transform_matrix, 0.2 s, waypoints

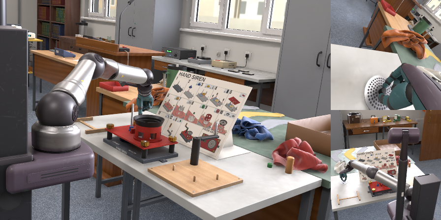R 681 453 9, 0 0 -100, 64 77 0, 5, tips 15 32 125, 16 61 126, 6 43 74, -10 40 66, -22 39 59. Base. Camera -405 -1067 489, 61 75 -23, 78 -61 8
matrix: -0.770 0.639 -0.001 0.681 0.639 0.770 -0.001 0.453 0.001 -0.001 -1.000 0.009; gripper: 0.005; thumb: 0.015 0.032 0.125; index: 0.016 0.061 0.126; middle: 0.006 0.043 0.074; ring: -0.010 0.040 0.066; little: -0.022 0.039 0.059
base: 0.000 0.000 0.000

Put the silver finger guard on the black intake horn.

matrix: -0.775 0.632 -0.001 0.681 0.632 0.775 0.000 0.454 0.001 0.000 -1.000 0.007; gripper: 0.000; thumb: 0.015 0.036 0.125; index: 0.016 0.055 0.126; middle: 0.006 0.044 0.074; little: -0.021 0.039 0.059
base: 0.000 -0.001 0.000
